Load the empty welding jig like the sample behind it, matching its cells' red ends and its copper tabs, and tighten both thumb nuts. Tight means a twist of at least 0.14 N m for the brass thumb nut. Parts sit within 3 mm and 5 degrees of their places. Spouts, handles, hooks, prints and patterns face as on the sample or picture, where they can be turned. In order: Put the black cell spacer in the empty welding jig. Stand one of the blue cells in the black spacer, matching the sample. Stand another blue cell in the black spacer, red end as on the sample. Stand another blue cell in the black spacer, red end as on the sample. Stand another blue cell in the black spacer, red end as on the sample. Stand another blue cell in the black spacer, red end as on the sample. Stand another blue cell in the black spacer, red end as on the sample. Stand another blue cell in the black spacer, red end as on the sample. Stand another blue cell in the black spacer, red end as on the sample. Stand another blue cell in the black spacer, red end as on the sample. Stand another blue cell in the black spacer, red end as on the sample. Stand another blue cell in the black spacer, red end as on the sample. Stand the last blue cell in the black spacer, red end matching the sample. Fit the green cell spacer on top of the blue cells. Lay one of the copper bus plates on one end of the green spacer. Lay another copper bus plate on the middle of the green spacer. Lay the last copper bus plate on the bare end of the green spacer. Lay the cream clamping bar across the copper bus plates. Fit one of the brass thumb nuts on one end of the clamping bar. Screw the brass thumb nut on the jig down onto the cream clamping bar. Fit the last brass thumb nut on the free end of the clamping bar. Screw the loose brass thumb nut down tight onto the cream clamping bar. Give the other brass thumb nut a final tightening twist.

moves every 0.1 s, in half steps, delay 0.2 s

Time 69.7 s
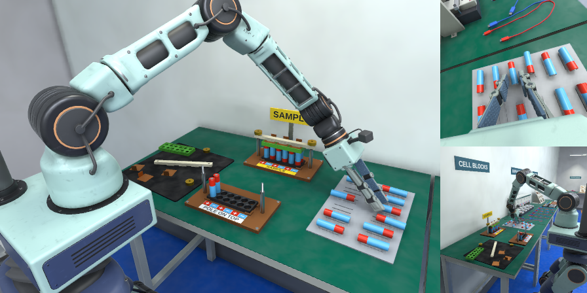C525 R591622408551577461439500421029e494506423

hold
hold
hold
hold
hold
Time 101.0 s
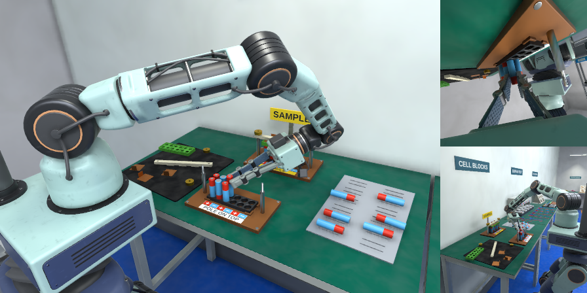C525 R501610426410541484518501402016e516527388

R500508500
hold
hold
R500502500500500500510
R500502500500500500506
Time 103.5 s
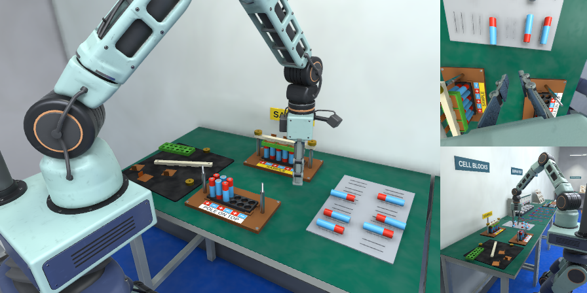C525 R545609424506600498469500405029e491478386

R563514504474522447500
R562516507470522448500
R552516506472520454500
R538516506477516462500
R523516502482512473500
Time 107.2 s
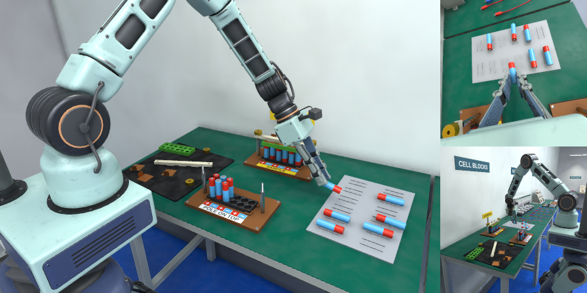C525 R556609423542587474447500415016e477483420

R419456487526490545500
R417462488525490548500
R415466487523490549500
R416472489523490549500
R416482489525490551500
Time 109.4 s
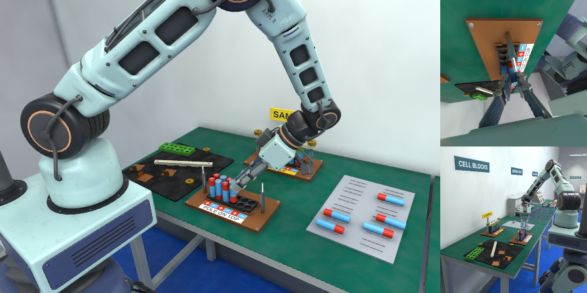C525 R502607416437575521469501405016e501489365

R500512500
R500510500
R500508500
hold
hold
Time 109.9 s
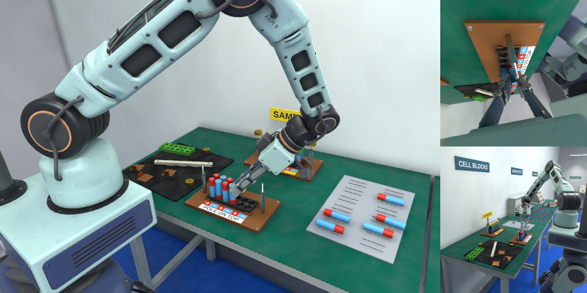C525 R502610416437575521469501405016e503491365

R500500500
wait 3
R500500500500500500510
R500500500500500500506
hold
hold
R502496499
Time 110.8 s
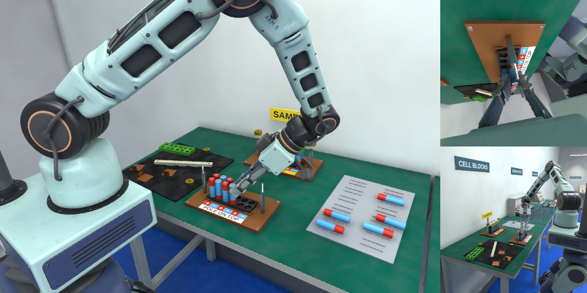C525 R502610416437575521469501405023e503491365

R506488498
R512476497
R522460493499502498500
R539446486498506494506
R564440481496510491500
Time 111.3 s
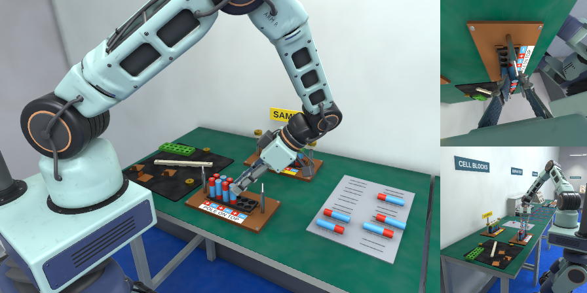C525 R504607416437575521469501405023e502490365

R589446474495514489500
R604464469495516489500
R609486465495516489500
R613506468494516487500
R610522470494516487500
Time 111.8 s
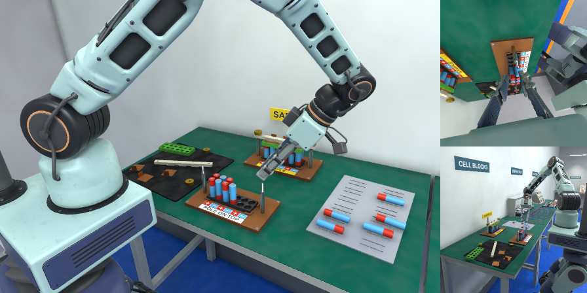C525 R523594410446581525460501409029e497484363

R610536470493516486500
R604548469491516487500
R598560473491516487500
R582568479492514488500
R555568485494510492500
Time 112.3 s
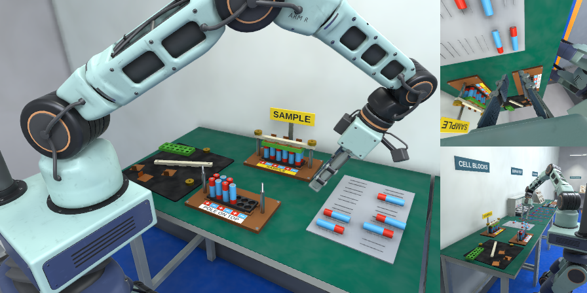C525 R553600401459588526446500416029e507497363

R529556493496508493500
R512538499
R503522501
hold
hold
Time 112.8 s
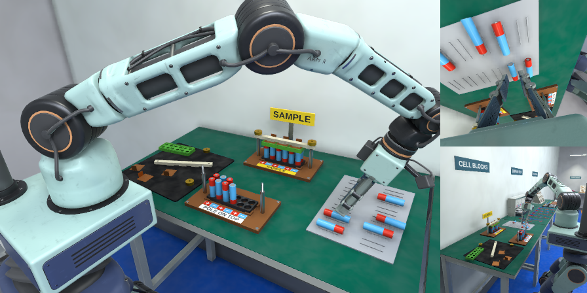C525 R567615398467591525439500421029e513511364

hold
hold
hold
R500510500
R500518500502500499500
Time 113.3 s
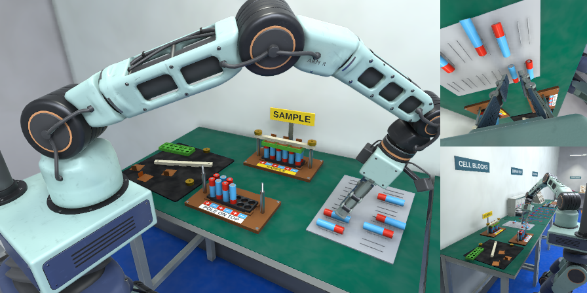C525 R567616398468591525439500421029e513511364

R500520500
R500516500
R500512500
R500508500
hold
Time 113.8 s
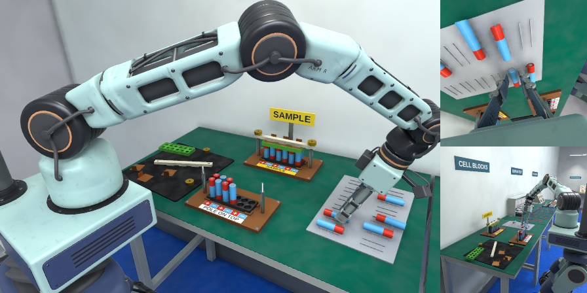C525 R567620398468591526439501421029e514514364

hold
R500500500500500500471
hold
hold
hold
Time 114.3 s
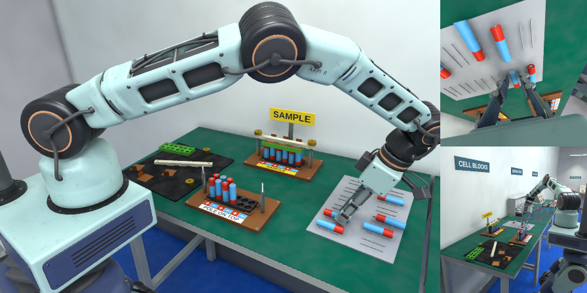C525 R567621397468591526439501421025e514514364

hold
hold
hold
hold
R501490502499504498500
R499480503495508496500
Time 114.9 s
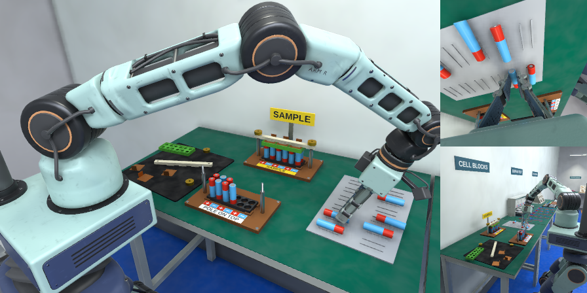C525 R567621397468591526439501421016e514514364

R500474507491518489500
R498472516486530486500
R491470526478544481500
R485470534468556478500
R476470540464560478500
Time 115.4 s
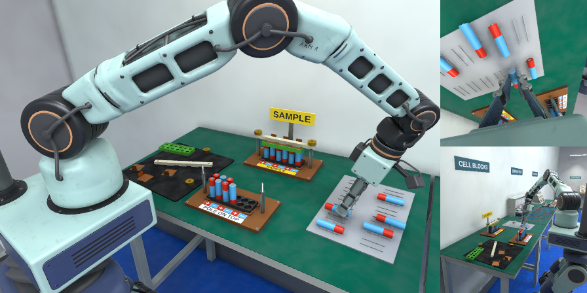C525 R567616399478595524428501430016e510503365

R470472542459562482500
R463476539459562489500
R457478541457562493500
R452480539456562498500
R448482537456560503500
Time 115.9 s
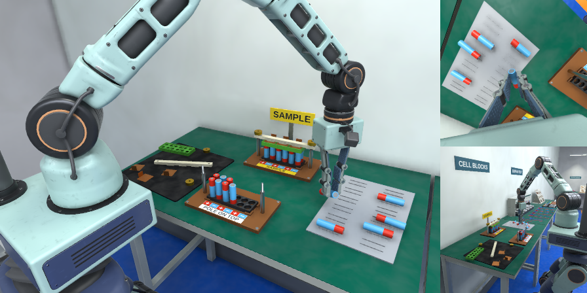C525 R559609410501600495402500480016e494483392

R442486536458562509500
R439488531460560512500
R435490529462560516500
R433494523466558521500
R430498518469558526500
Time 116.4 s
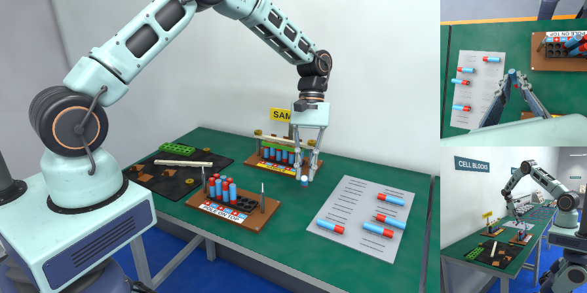C525 R544604419483590459407500537016e488493418

R430500513471558529500
R426502508475558531500
R426506504478556532500
R425512500483554533500
R425518495486552533500
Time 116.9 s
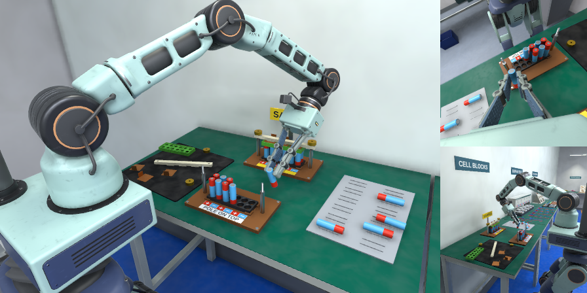C525 R525603424441567455440500580016e496513423

R440520492493544529500e523528477
R457524493496532522500e518526481
R475522495498518511500
R486516497499508506500
R494510499
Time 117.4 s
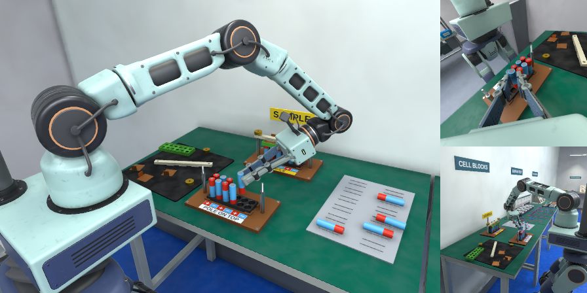C525 R508607423412543480478500598016e503522418

hold
hold
hold
hold
R500502500
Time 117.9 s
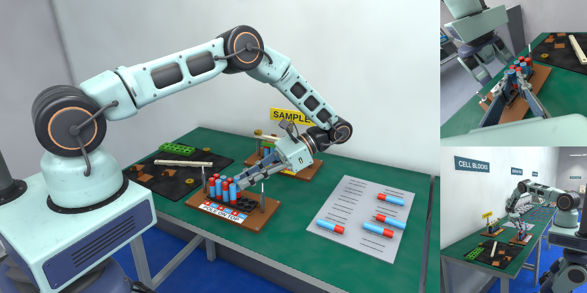C525 R506610423410541483481500598016e504524417

R500506500502502499500
R500510500
R500510500
R498510501
R500510500
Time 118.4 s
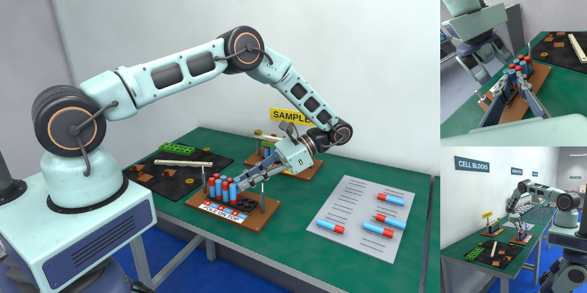C525 R506611423410541484482499598016e505524417

R500508500
hold
hold
R500504500500500500510
R500504500500500500506
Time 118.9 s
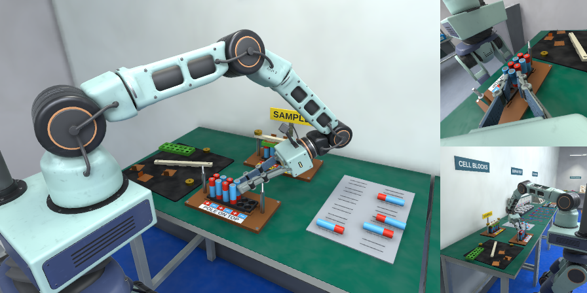C525 R506613423410541484482499598016e505526417

hold
hold
R502494499501500497500
R506484501501498494500
R511472502502494489500
